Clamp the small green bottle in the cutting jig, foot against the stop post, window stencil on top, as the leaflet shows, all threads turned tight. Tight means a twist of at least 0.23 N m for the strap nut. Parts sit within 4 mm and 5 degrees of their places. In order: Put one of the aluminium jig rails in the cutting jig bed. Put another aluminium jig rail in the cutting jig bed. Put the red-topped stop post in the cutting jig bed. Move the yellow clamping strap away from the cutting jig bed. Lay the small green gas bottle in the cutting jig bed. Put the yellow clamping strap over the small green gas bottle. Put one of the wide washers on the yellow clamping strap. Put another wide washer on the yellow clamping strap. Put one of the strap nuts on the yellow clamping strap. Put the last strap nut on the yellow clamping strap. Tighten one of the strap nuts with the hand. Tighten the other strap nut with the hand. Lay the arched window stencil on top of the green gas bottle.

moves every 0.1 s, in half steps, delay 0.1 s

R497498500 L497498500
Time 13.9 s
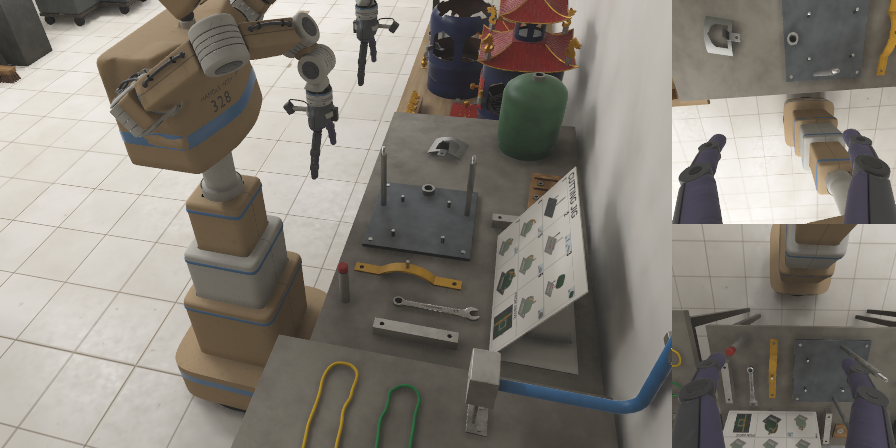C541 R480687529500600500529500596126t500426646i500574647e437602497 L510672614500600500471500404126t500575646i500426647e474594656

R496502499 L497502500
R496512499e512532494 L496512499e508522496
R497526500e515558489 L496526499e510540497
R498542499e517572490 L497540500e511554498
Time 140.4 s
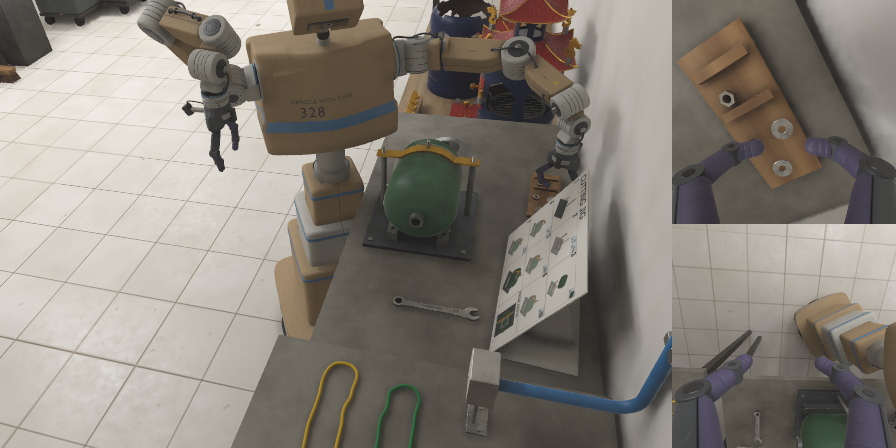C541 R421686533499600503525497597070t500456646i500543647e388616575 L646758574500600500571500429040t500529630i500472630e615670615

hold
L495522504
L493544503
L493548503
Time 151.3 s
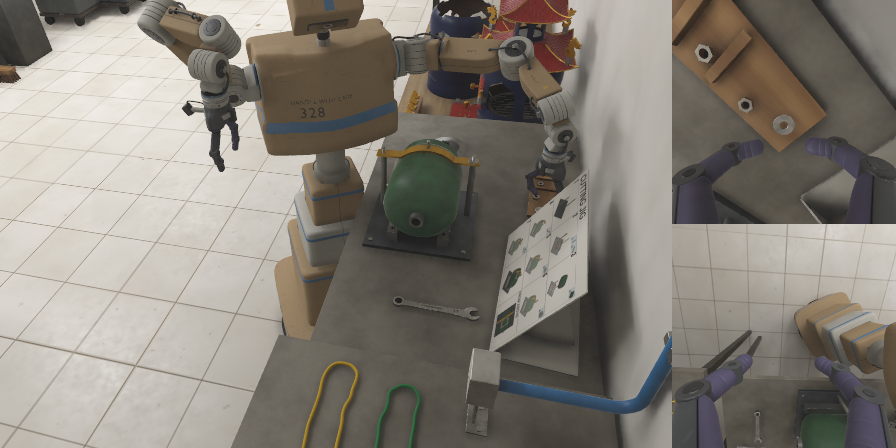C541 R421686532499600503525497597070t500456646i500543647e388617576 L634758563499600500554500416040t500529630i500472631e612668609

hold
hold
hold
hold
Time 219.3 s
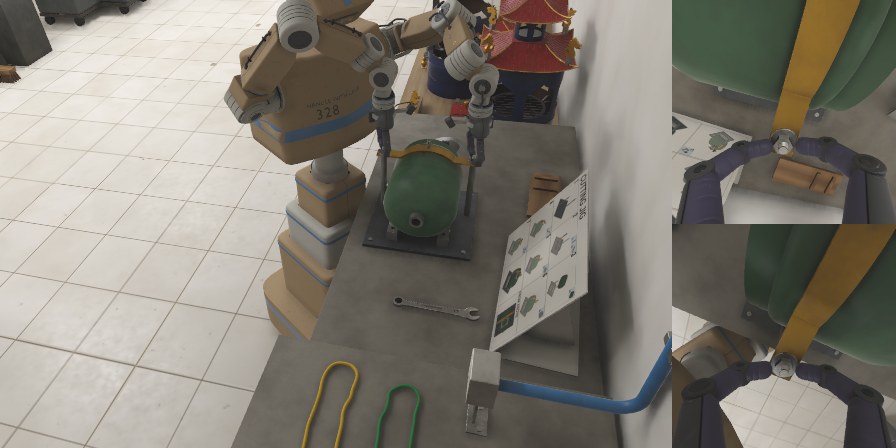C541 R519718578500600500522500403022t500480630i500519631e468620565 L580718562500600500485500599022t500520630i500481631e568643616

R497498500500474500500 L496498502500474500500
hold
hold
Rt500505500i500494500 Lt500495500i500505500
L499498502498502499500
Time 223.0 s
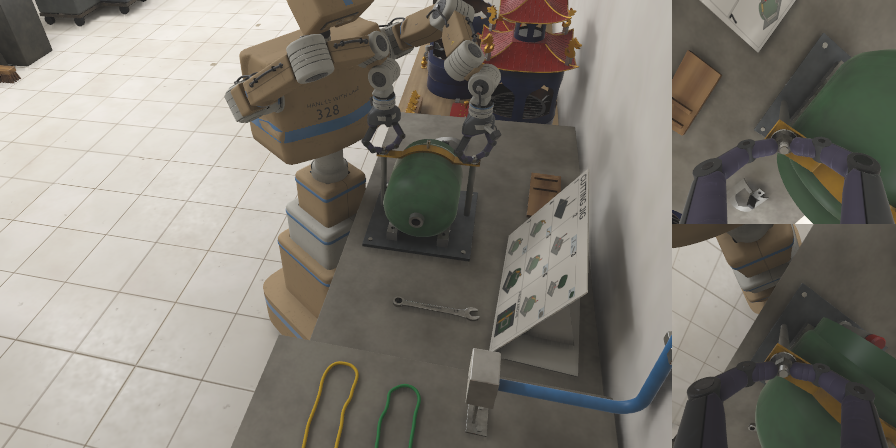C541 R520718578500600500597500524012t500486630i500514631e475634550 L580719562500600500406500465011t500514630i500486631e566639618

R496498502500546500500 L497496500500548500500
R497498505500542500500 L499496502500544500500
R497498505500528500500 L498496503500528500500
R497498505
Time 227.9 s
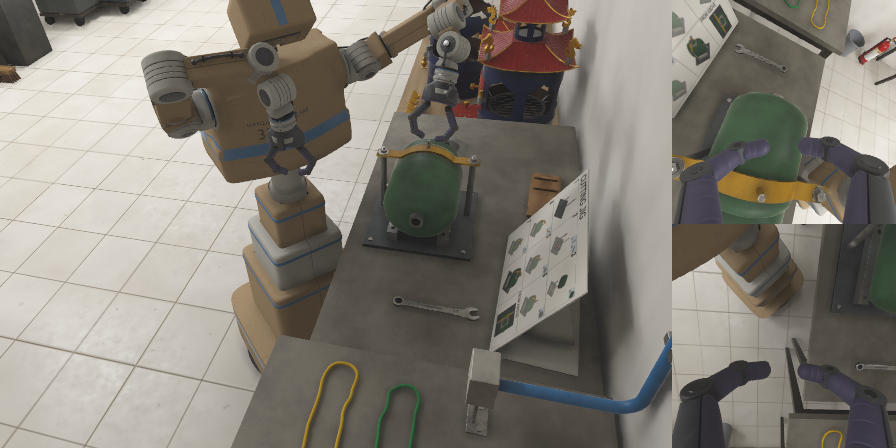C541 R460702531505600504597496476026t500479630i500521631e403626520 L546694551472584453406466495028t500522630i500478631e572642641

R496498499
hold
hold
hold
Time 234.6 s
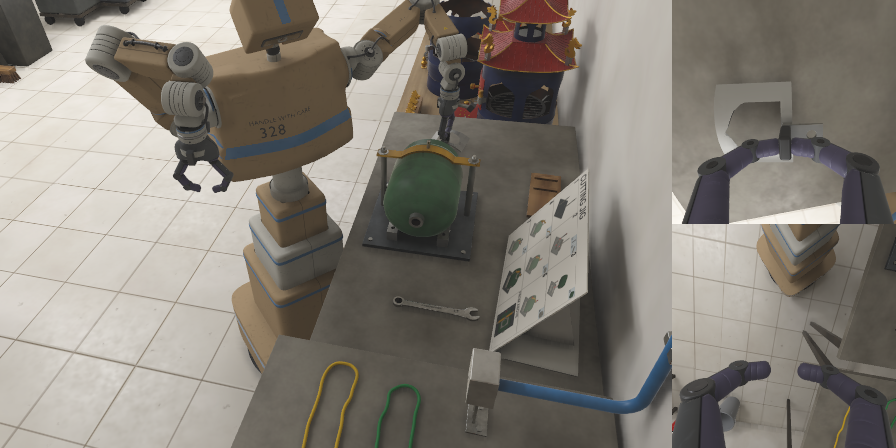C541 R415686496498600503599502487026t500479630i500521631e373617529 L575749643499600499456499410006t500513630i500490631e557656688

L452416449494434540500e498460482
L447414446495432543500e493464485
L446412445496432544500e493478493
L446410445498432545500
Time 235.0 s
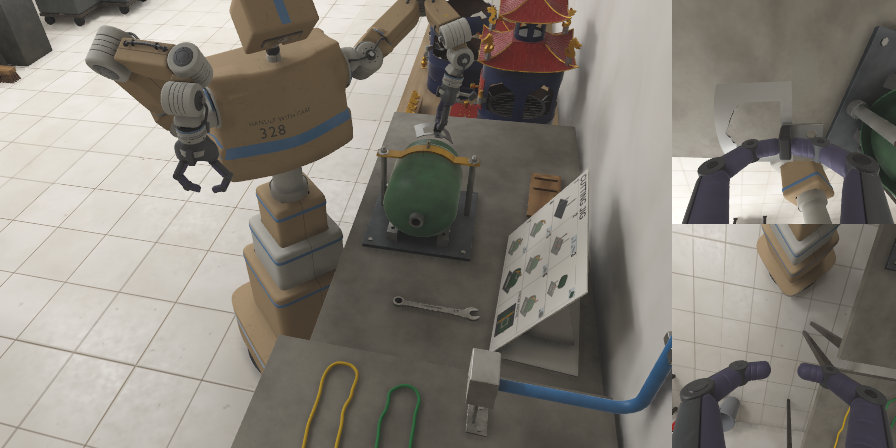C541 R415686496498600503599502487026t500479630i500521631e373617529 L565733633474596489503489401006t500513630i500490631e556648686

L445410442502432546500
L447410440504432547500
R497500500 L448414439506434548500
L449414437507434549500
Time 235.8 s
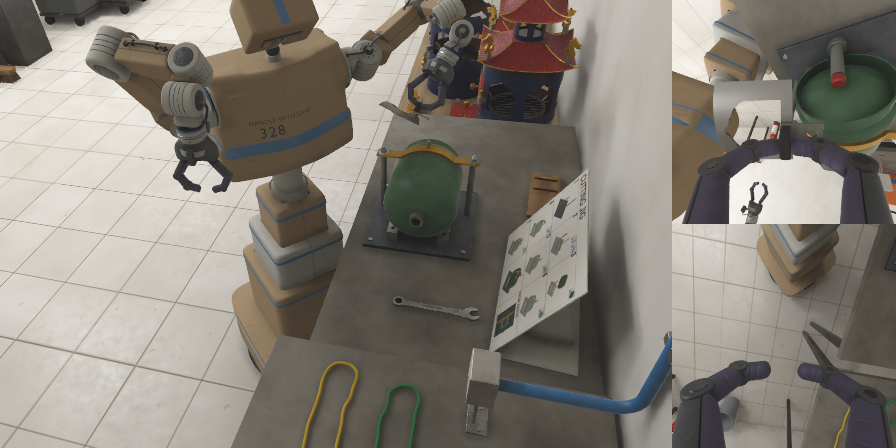C541 R415686496498600503599502487026t500479630i500521631e373617529 L545699605445571456579528446006t500513630i500490631e557657689

L467450408530440541500
L469456408535440534500
L477466428530450523500e587572363
L486476451524464514500e558540379
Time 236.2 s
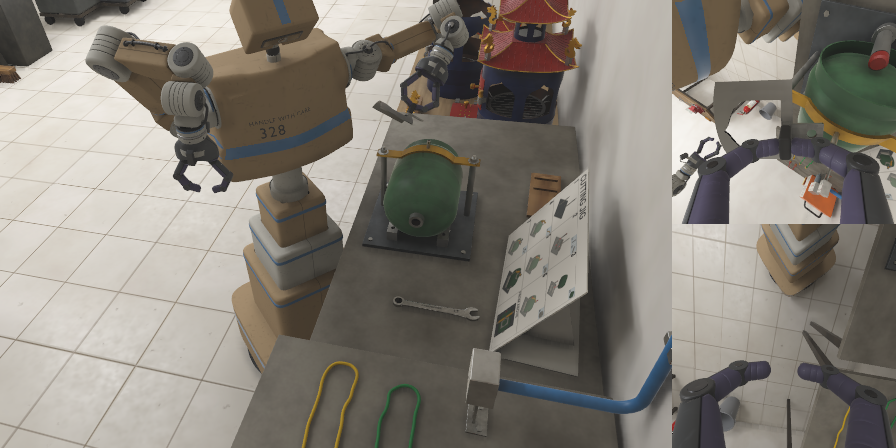C541 R415686496498600503599502487026t500479630i500521631e373617529 L539690587448568448582556491006t500513630i500490631e571669675

L489480463524470507500e531488414
L490484466524472504500e514460439
L491484467526470501500e506440450
L496486468530466499500e498426454
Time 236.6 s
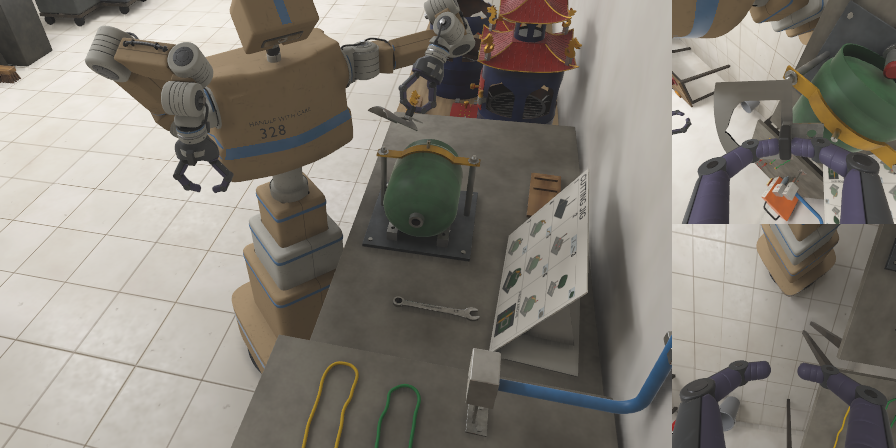C541 R415686496498600503599502487026t500479630i500521631e372617530 L537688578455574450578560519006t500513630i500490631e579670656

L501486467533462499500e489414453
L505490465537458496500e479404446
L510498461543450491500e464392436
L519508459548442487500e448386424
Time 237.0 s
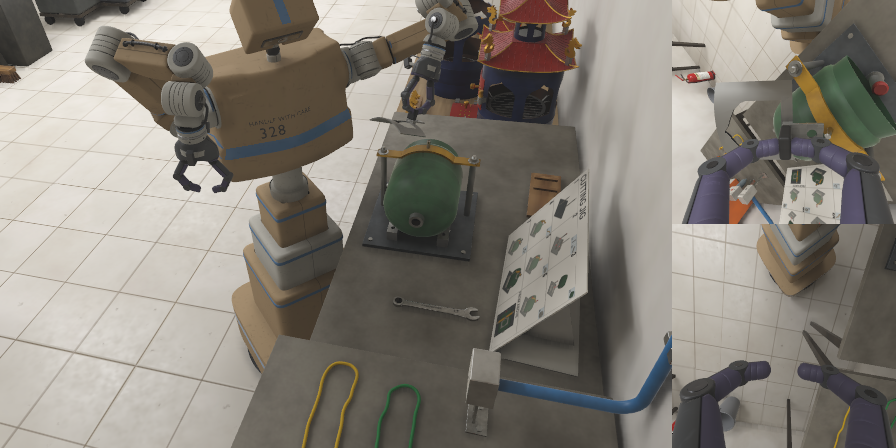C541 R415686496498600503599502487026t500479630i500521631e372617529 L539687571469587461569549554006t500513630i500490631e577653645

L525516461549438486500e437396416
L529524466546438483500e427410409
L529532469545438481500e414420403
L522524479531454483500e431448425
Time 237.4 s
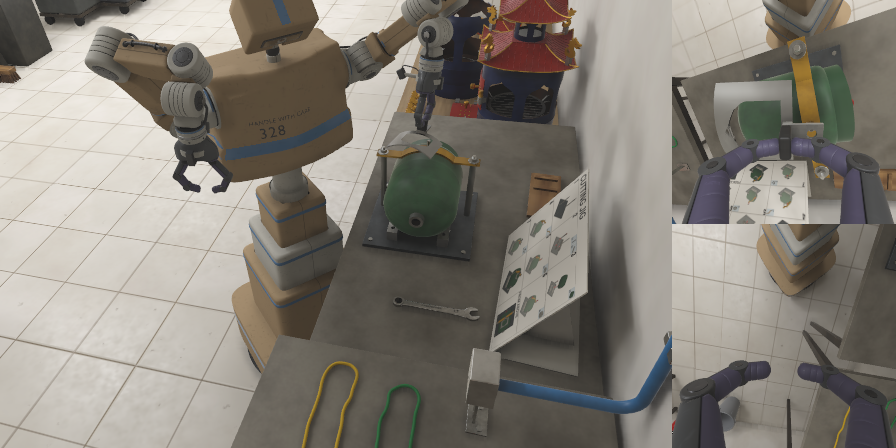C541 R415686496498600503599502487026t500479630i500521631e373617530 L545692563492599486539517590006t500513630i500490631e564631628

L511510491514478490500e463478459
Le492496487
L499498504500500500500
hold
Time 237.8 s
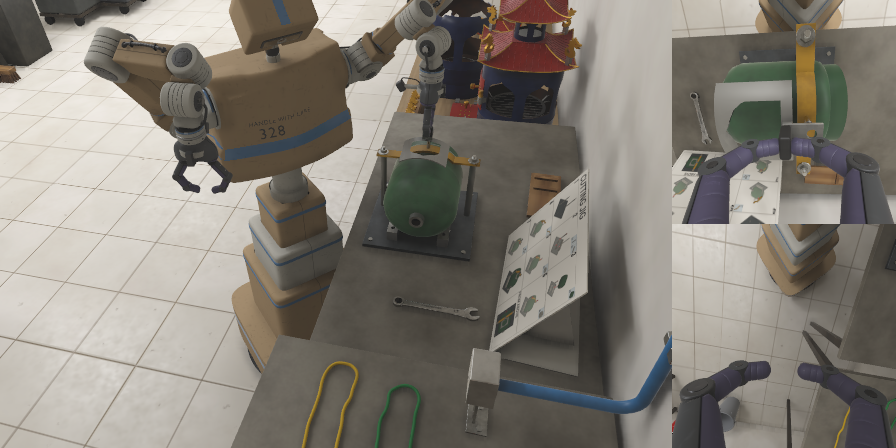C541 R415686496499600503599502487026t500479630i500521631e372617530 L547694562500600496525504597006t500513630i500490631e555624619

hold
L498510503497502500500
L499530504497502498500e511508508
L501540506497500498500e511508505
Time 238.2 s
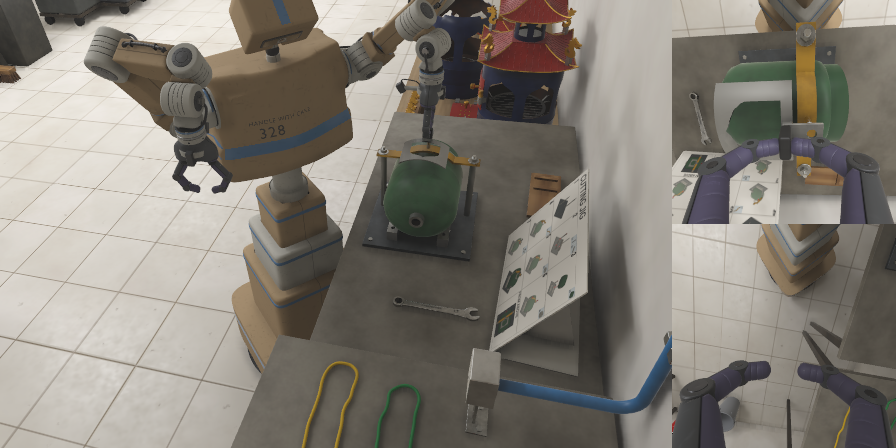C541 R415686496499600503599502487026t500479630i500521631e372617529 L547696561500600495526505596006t500513630i500490631e556625619

L499536504e510512500
L498532503e513516495
L499530502e513516492
L499522502e509512494
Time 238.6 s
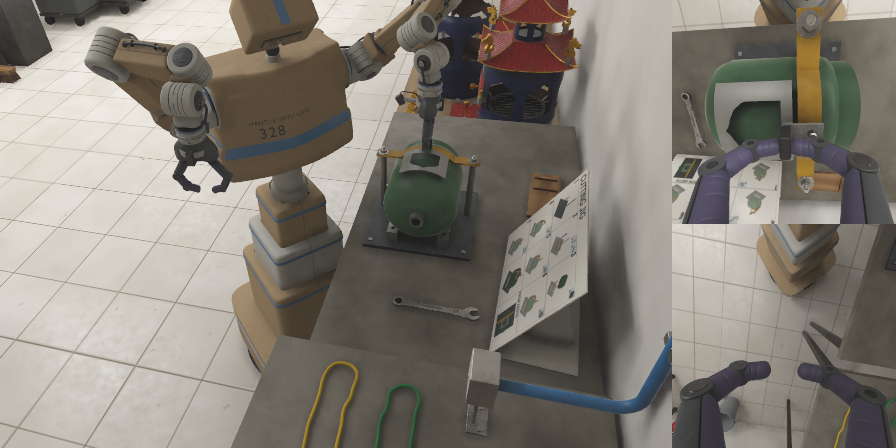C541 R415686496499600503599502487026t500479630i500521631e372617530 L548705562501600494526505596006t500513630i500490631e558627620

hold
hold
hold
L498498503500502500500t500492496i500514491
Lt500498499i500505498
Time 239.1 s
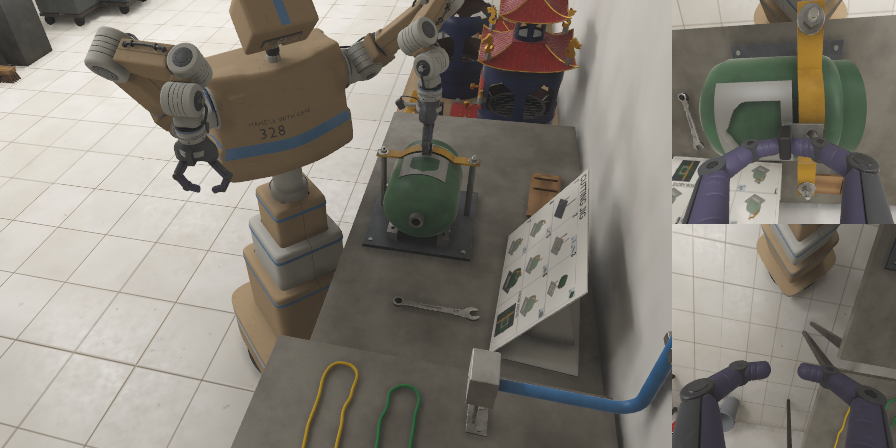C541 R415686496499600503599502487026t500479630i500521631e372617530 L548707562501600494526505596006t500513630i500490631e559628619

Lt500501500i500499500
L500498503t500504500i500497500
L500496503t500505500i500495499
L500490503
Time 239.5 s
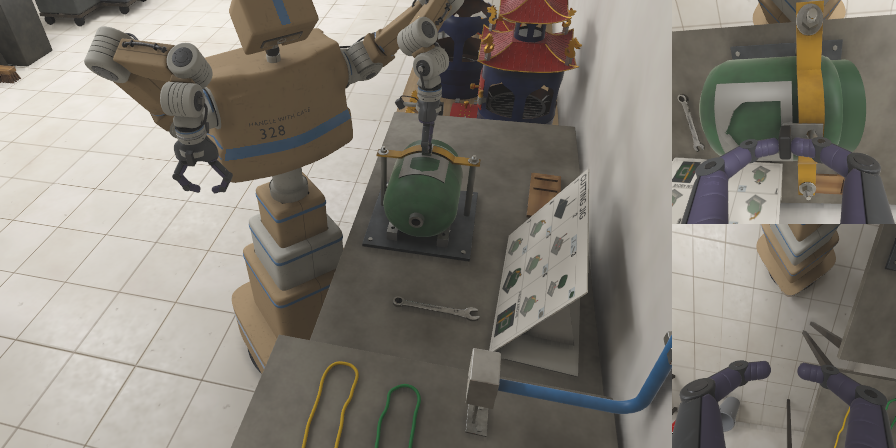C541 R415686496499600503599502487026t500479630i500521631e372617530 L547707562501600495527505596010t500515630i500488632e559628619

L499474502t500503500
L499458502t500499500i500498500
L498444503t500499500e474472506
L498442503e464464509
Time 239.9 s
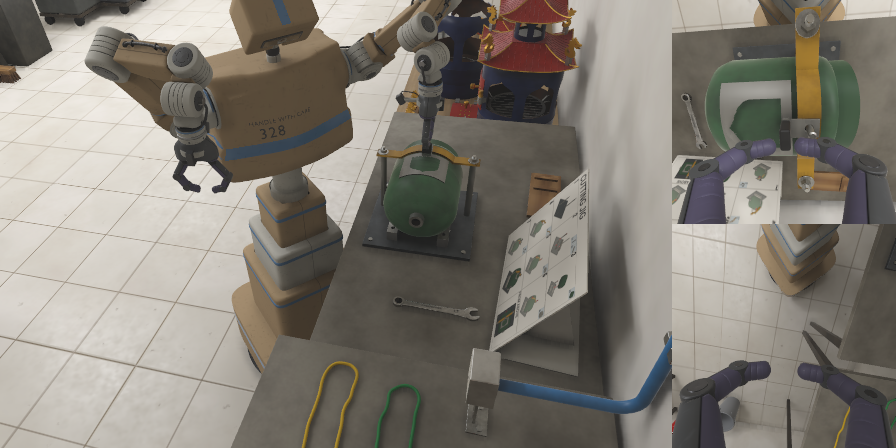C541 R415686496499600503599502487026t500479630i500521631e372617530 L548702562500600494527505596018t500518630i500484631e558627620

L499460502e472474505
L499484502
L499496502500498500500
hold
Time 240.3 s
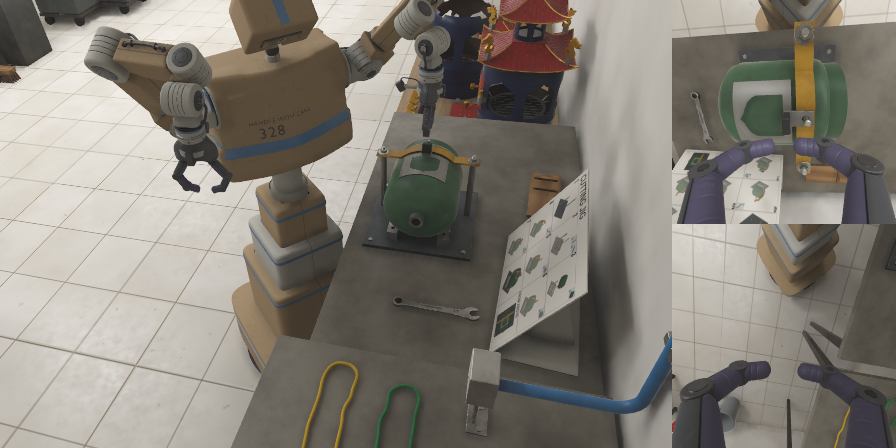C541 R414686496499600503599502487026t500479630i500521631e372617529 L547694562500600494527505596017t500517630i500484631e553621622

hold
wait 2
L500498503
hold
hold
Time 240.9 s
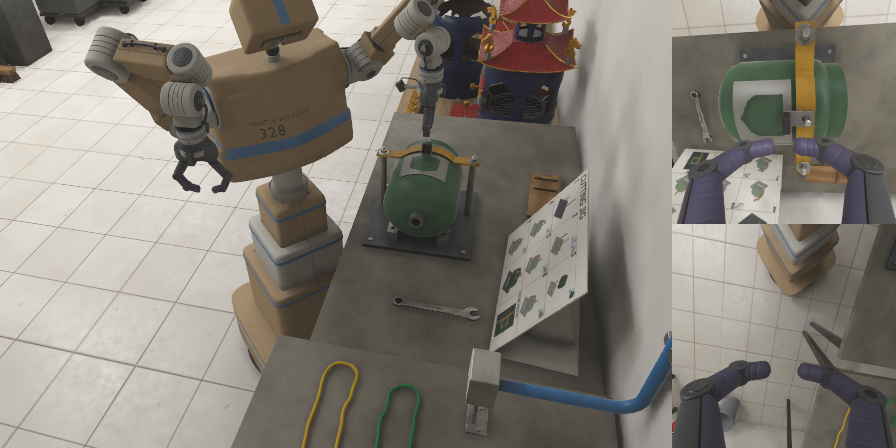C541 R415686496499600503599502487026t500479630i500521631e372617530 L548694562501600494526505596017t500517630i500484631e553621622

L499498504
hold
hold
L504486522502516504500t500512502i500488500
L514472546504528508500t500518504i500481504
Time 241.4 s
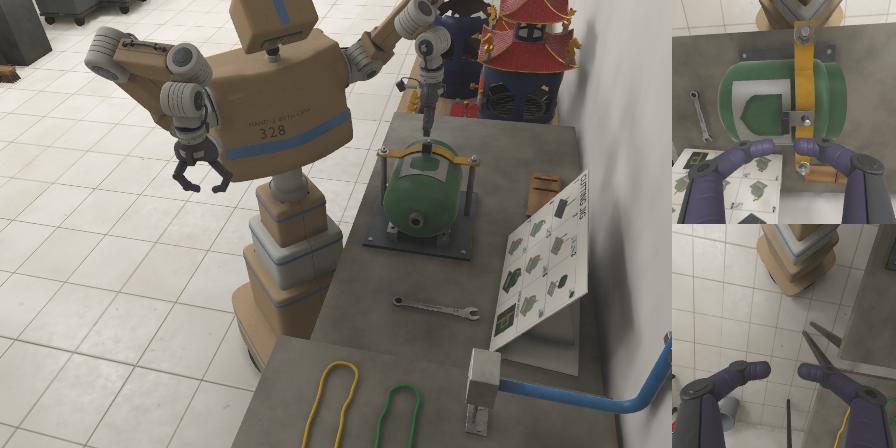C541 R415686496499600503599502487026t500479630i500521631e372617530 L548695562501600494526505596017t500517630i500484631e553622622

L534456570509524504500t500516504
L545454578514510498500t500508503i500490503e466470527
L533466555512502496500e466472513
L511484522e480486498
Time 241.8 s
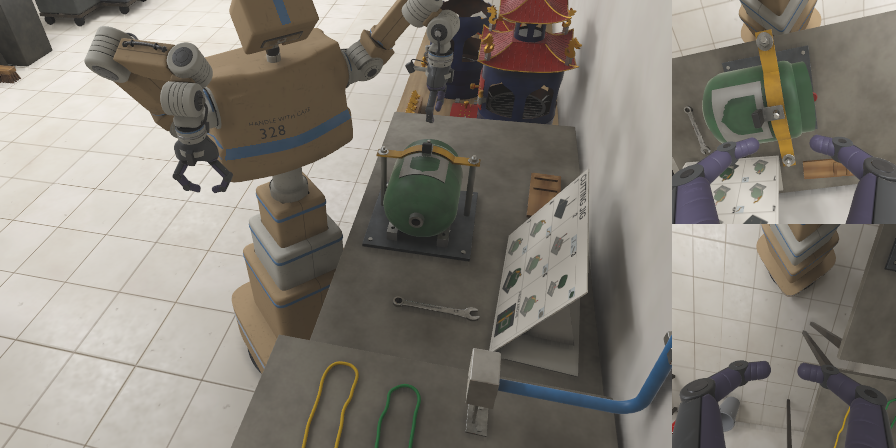C541 R415686496499600503599502487026t500479630i500521631e372617530 L554687574497600500540501592053t500535634i500466635e551618630

L500496503
hold
hold
hold
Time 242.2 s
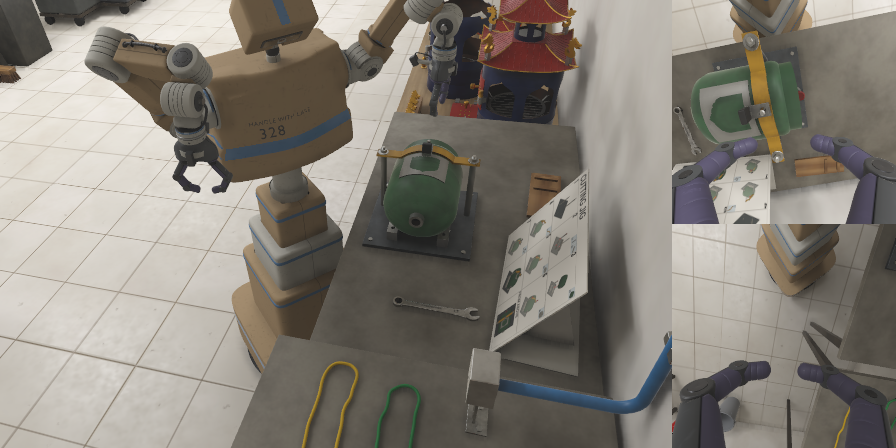C541 R415686496499600503599502487026t500479630i500521631e373617529 L556686577498600503539498592054t500536635i500465635e548617630

hold
hold
hold
hold
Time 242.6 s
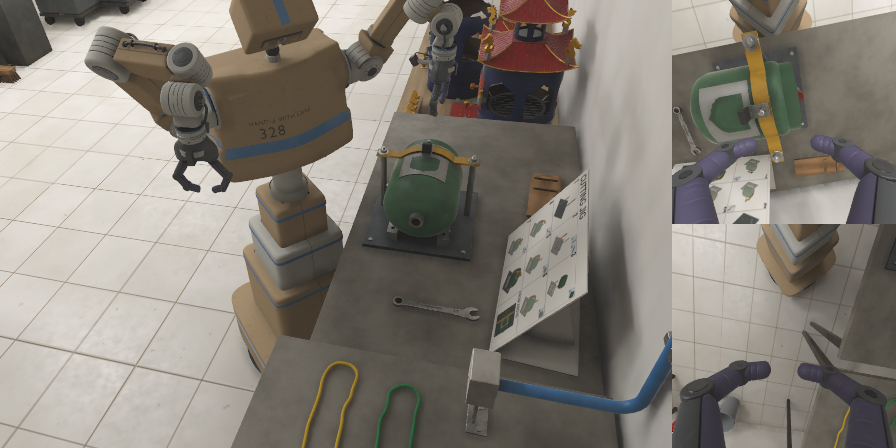C541 R415686496499600503599502487026t500479630i500521631e372617530 L556686577498600503539498592054t500536635i500465635e548617630

hold
hold
hold
hold
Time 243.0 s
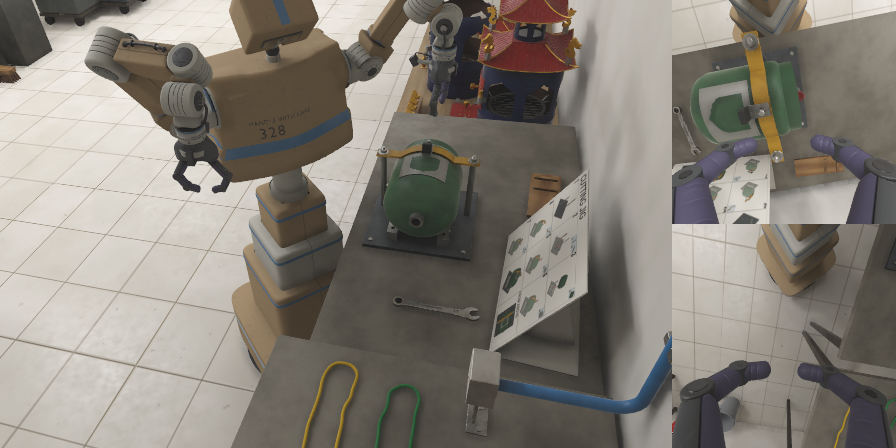C541 R415686496499600503599502487026t500479630i500521631e373617530 L556686577498600503539498592054t500536635i500465635e548617630

done
